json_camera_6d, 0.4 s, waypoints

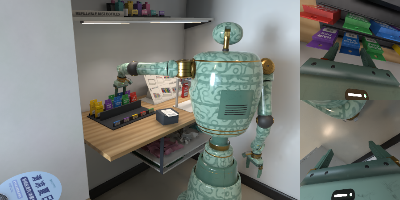R 738 508 1693, -1 94 33, -27 -32 91, 110. L -234 -41 1846, -14 89 44, -69 23 -68, 66. Base. Camera 1500, 1 -94 -33
{"right": {"position": [0.738, 0.508, 1.693], "rotation": [-0.964, 0.078, -0.254, -0.266, -0.319, 0.910], "gripper": 0.110}, "left": {"position": [-0.234, -0.041, 1.846], "rotation": [0.709, 0.402, -0.580, -0.691, 0.232, -0.684], "gripper": 0.066}, "base": [0.000, 0.000, 0.000]}

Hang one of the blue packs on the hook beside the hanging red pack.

{"right": {"position": [0.738, 0.508, 1.693], "rotation": [-0.961, 0.080, -0.266, -0.278, -0.316, 0.907], "gripper": 0.110}, "left": {"position": [-0.234, -0.042, 1.846], "rotation": [0.704, 0.394, -0.591, -0.697, 0.225, -0.681], "gripper": 0.047}, "base": [0.000, 0.000, 0.000]}
